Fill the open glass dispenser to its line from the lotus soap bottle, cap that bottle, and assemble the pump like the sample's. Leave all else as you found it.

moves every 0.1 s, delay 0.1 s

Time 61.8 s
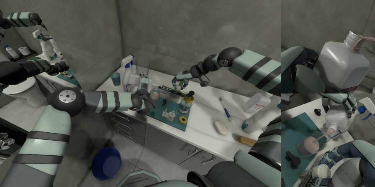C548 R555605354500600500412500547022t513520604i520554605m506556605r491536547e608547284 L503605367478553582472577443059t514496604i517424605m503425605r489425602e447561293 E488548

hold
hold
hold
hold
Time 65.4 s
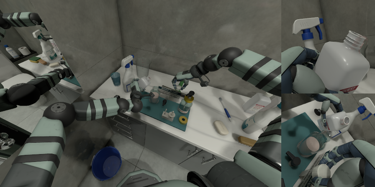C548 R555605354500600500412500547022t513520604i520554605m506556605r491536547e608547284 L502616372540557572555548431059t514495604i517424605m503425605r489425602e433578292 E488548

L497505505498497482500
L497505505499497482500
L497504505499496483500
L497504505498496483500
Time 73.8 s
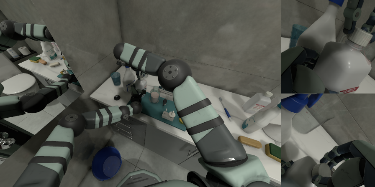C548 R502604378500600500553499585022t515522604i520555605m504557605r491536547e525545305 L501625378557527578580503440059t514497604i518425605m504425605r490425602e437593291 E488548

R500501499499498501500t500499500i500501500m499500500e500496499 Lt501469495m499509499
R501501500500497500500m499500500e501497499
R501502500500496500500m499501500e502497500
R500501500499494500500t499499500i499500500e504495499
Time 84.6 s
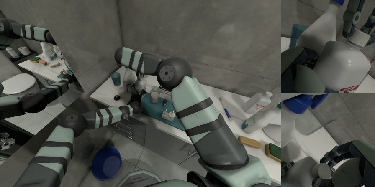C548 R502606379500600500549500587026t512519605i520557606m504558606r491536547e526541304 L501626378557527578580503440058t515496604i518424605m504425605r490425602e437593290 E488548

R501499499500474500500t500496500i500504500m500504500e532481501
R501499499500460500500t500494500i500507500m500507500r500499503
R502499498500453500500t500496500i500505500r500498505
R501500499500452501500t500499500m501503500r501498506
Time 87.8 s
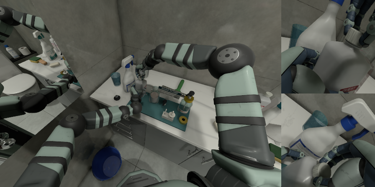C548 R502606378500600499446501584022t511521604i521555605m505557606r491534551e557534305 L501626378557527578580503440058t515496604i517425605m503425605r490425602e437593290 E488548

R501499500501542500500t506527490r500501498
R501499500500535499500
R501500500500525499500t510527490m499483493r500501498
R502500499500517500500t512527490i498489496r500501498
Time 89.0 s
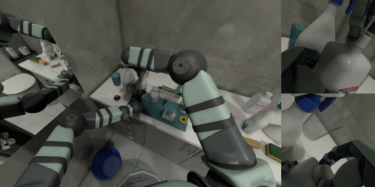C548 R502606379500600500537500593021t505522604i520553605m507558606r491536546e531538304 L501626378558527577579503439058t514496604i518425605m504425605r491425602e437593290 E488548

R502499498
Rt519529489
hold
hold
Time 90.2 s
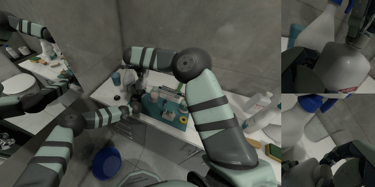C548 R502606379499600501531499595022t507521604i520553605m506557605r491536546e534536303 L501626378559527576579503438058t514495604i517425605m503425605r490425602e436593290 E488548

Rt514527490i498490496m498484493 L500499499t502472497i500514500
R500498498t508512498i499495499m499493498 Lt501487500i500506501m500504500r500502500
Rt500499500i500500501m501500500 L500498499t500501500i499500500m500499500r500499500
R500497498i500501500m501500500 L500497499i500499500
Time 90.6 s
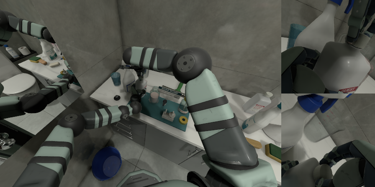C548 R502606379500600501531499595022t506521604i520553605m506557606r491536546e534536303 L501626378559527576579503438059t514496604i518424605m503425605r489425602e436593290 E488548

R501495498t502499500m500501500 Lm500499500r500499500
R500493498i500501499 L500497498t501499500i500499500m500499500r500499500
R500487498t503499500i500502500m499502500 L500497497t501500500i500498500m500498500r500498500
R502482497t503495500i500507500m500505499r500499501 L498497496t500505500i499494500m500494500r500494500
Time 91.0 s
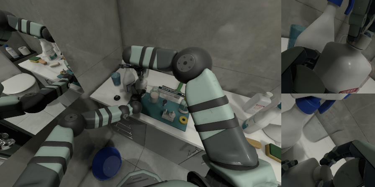C548 R502604379499600501532499595026t506518604i520554605m507560606r491536546e533536303 L501625378558527577579503439064t513499604i518423605m503423606r489423602e436593290 E488548

R510479487t504494500i500509500m499507499r500499504 L494495491t500509500i500492500m500492500r500491500
R520479476t504496500i500507500m499504499 L490493485t499510500i500491499m500490500r500492500
R528483467t503499500m499500500r500499504 L486491479r500493500
R532490462t502501500r500499505 L485490475i500498500
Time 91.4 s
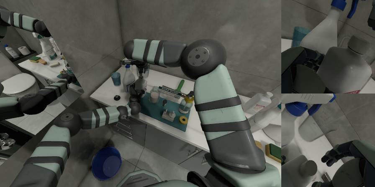C548 R506597374499600501532499595038t510513604i520562605m506565605r491535549e539529300 L499624375558527577580503439080t513507604i517414605m503415606r489415602e433591289 E488548

R532497460 L491493475500499500500i500501500m500500499r500498500
R532503460t501501500r500499504 L500496478
R532508461 L511500479500498499500m500501500r500501500
R532512462500501499500 L518501479500498499500
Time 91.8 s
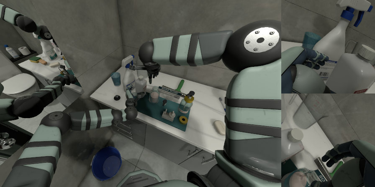C548 R519595358499600501532499595037t512514604i520563605m505564605r491534554e557520294 L495621366557527578580503440081t513509604i517413605m503412605r489411602e426587289 E488548

R532515463500503499500e523493488 L523503479500498499500t500499500
R531518463499505499500e518495489 L524503480500498499500
R529520464499506500500 L525503482500497499500
R529523466499506500500 L525502484500497499500
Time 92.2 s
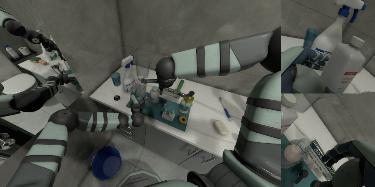C548 R531601343500600501536499593036t512514604i520563605m505564605r491534556e568517289 L503622357555526579582502443081t513509604i517413605m503412605r489412602e433587291 E488548

R528525470500505499500 L523501486500498499500
R526527473499505499500 L519500488
R520524479499504500500 L515499490500499499500
R514518485500503500500 L511499492500498499500
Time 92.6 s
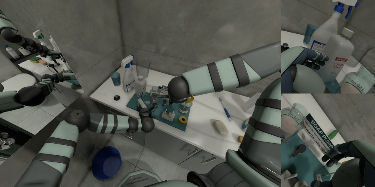C548 R544613329500600500544501590036t512515604i520563605m505564605r491534556e575520289 L514623352553526581584501445081t513508604i517413605m503412605r489412602e444589292 E488548

R507510492 L506499495
R502503496 L502499497500500500500
hold
hold
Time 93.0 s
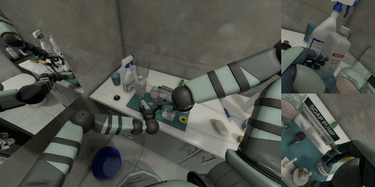C548 R547617326500600500546500589036t512515604i520563605m505564605r491534556e575521290 L516623350552525582584500446081t513508604i517413605m503412605r489412602e446589292 E488548

hold
hold
R500499500
L499499500
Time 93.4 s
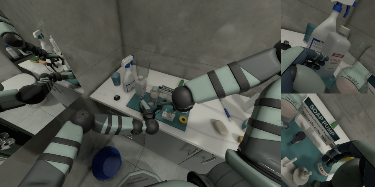C548 R547617326500600500545500589036t512515604i520563605m505564605r491534556e575521290 L517623350552525582584500446081t513508604i517413605m503412605r489412602e446589292 E488548

R499498499
hold
hold
hold
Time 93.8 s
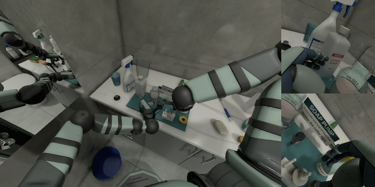C548 R547617326500600500545500589036t512515604i520563605m505564605r491534556e575521289 L516623350552525582584500446081t513508604i517413605m503412605r489412602e446589292 E488548

R496512500t501503500i500497500m500496500
R493524501t501505500i500495500m500495500
R495528501i500496500
R499525499i500499500m500499500e492518519
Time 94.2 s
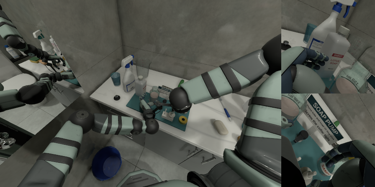C548 R546623327500600500546500589030t513517604i520560605m505560605r491534556e570525295 L516623350552526582584500446081t513508604i517413605m503412605r489412602e446589292 E488548

R502520497t501511498i499495499m500495498r500500498e495517516
R504517497t500501500i500499500m500499500r501500500e492514514
R503512498t500506499i500496499m500496499r500500499
Rt499496501i500502501m500502501r500500501
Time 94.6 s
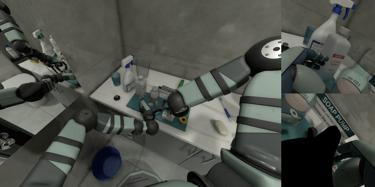C548 R545628327496600499545503589020t513524603i519557605m505557604r492534555e572528298 L516624351550523584585506448081t513508604i517413605m503412605r489412602e449587293 E488548

hold
hold
R504500499i500501500
R505493499500501494500
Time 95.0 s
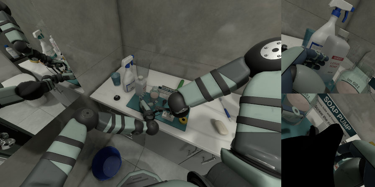C548 R545629327495600499544503590025t513521604i520558606m505558605r492534555e573529298 L516623351549521584585508448081t513508604i517413605m503412605r489412602e450586293 E488548

R504488499501497495500
R502486499501491496500
R501487499501486497500
R501489499500482498500
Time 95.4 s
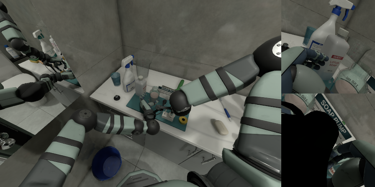C548 R546625327498600499540501592026t513520604i520559605m505558605r492534555e575526295 L517622351550524583585503448081t513508604i517413605m503412605r489412602e448588293 E488548

R500493499500481499500
R500496499500481499500
R500498499500482500500
R499498499500483500500
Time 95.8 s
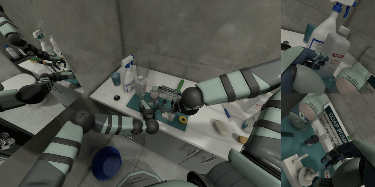C548 R546622327500600499514501599026t513520604i520559605m505558605r492534555e588528289 L516623350552525582584500446081t513508604i517413605m503412605r489412602e446589292 E488548

R499499498500486500500
R499500498500489500500
R499500499
R499499499500498500500
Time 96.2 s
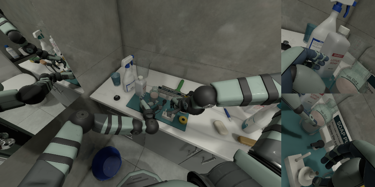C548 R546622327500600500493500600026t513520604i520559605m505558605r492534555e599534284 L516623350552526582584500446081t513508604i517413605m503412605r489412602e445589292 E488548

R499499499
hold
R499501499
R499506498
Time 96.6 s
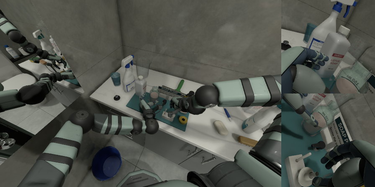C548 R546622327500600500492500600026t513520604i520559605m505558605r492534555e600535284 L516623350552526582584500446081t513508604i517413605m503412605r489412602e446589292 E488548

R498512497
R498515498e498511511
R499516498
R500513499
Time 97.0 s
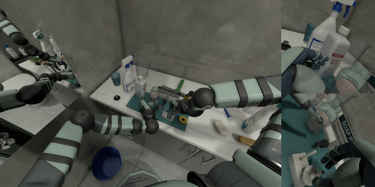C548 R546626327500600499492501600026t513520604i520559605m505558605r492534555e599537287 L516623350552525582584500446081t513508604i517413605m503412605r489412602e446589292 E488548

R500510499
R499506498
hold
hold
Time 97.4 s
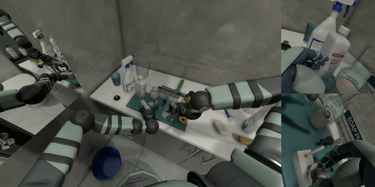C548 R546631327500600500492500600026t513520604i520559605m505558605r492534555e599540289 L516623350552526582584500446081t513508604i517413605m503412605r489412602e445589292 E488548

hold
Rt500504500i500496500m500497500
R500500499t500505500i500495500m500495500
Rt500505500i500495500m500495500
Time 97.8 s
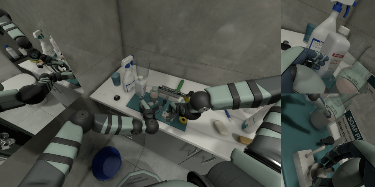C548 R546631326500600500492500600023t513522604i520557605m505557605r492534555e599540289 L516623350552525582584500446081t513508604i517413605m503412605r489412602e446589292 E488548

R499501499t500504500i500495500m500495500
Rt500504500i500495500m500495500
R499500499t500504500i500495500m500495500
R499499499t500504500i500494500m500500499
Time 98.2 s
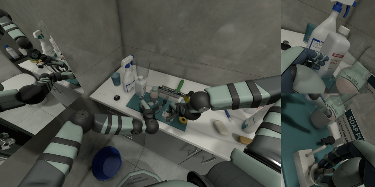C548 R546632327500600499492501600013t513526604i520552606m505552605r492534555e599540290 L516623350552525582584500446081t513508604i517413605m503412605r489412602e446589292 E488548

R499498499t500499500i500494500m500501500
R499495499i500494500
R499491499t500505499i500497499m500497499
R499485498t501514496i499495497m500494497r500500498
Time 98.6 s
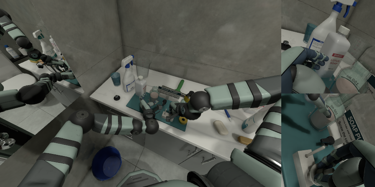C548 R546631327500600500492500600011t513526605i520546606m505553606r492534555e599540289 L516623350552526582584500446081t513508604i517413605m503412605r489412602e446589292 E488548

R500479498500499500500t501516495i499495497m500493497
R499474499500493499500t501516495i498494497m500493497r500500497
R498471500500486499500t501515495m499492497
R496471501500482500500r500500498
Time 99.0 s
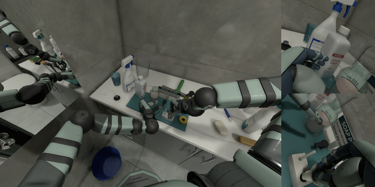C548 R546622327501600500485500599006t513530604i520544605m506552605r492534553e604538281 L516623350552525582584500446081t513508604i517413605m503412605r489412602e446589292 E488548

R494472503499482500500m499491496r500500498
R490474505499482500500r500500498
R486476506500482500500
R484480506500482500500r500500498
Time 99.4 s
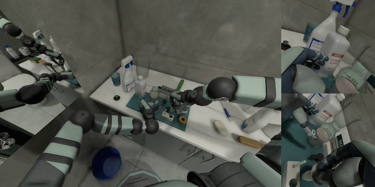C548 R543611329500600499459501591005t513530604i519544605m505552605r492534551e609539276 L516623350552525582584500446081t513508604i517413605m503412605r489412602e445589292 E488548

R485485506500484500500
R491492503500490500500
R496496500t500514495r500501498
hold
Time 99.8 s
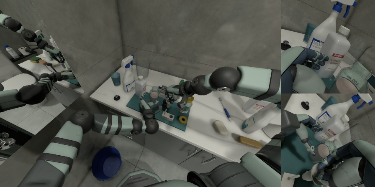C548 R539605331500600500443501582005t513530604i519544605m505552605r492534549e608538276 L516623350552525582584500446081t513508604i517413605m503412605r489412602e446589292 E488548

hold
hold
Rm500490496r500501499
R498502499501500499500
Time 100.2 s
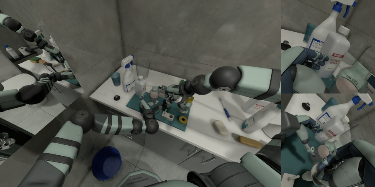C548 R538605331500600500443500582005t513530604i519544605m505552605r492535548e608538276 L516623350552525582584500446081t513508604i517413605m503412605r489412602e445589292 E488548

R496507499502500497500
R494510498503500496500
R494511497503500497500
R496509498502500498500
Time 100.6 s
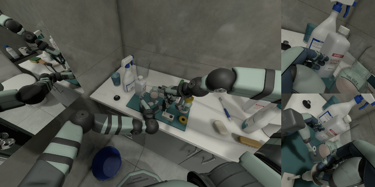C548 R537608331504600503443500582005t513530604i519544605m505552605r492536547e605537279 L516623350552525582584500446081t513508604i517413605m503412605r489412602e445589292 E488548

R499508498
R500506499
R500506499e502507504
R499506499
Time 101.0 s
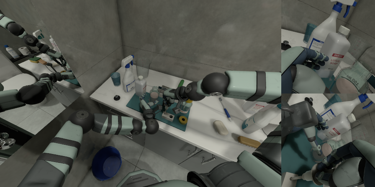C548 R537612331505600504443500582005t513530604i519544605m505552605r492536547e605537280 L516623350552526582584500446081t513508604i517413605m503412605r489412602e446589292 E488548

R499506499
R499506498t499515495i500496499r500501500
R499506498
R500506498t500517493i499495498m500489495
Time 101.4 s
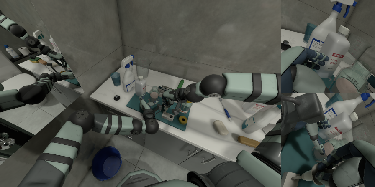C548 R537614331505600504443500582005t512530604i519544604m505552605r492536547e605539281 L516623350552525582584500446081t513508604i517413605m503412605r489412602e446589292 E488548

Rt501518492m500487494
R501506499t501520491i498495497m499486493
Ri499495498 L500500500
hold
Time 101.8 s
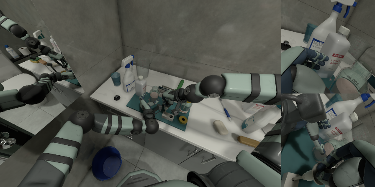C548 R537614332505600505443499582004t512531604i519542604m506552605r492537547e605539282 L516623351552525582584500446081t513508604i517413605m503412605r489412602e446590293 E488548

hold
R501506498t501518493i499498499m501484493
R501508498t501517493i499495497m501485493
R501510497
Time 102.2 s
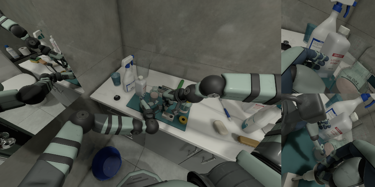C548 R537615332505600505443499582002t512532603i519540603m505553605r492537547e605539282 L516623351552525582584500446081t513508604i517413605m503412605r489412602e446590293 E488548

R501512497m499486494
R501513497t503519492i498496498m499487495
R502512498
hold
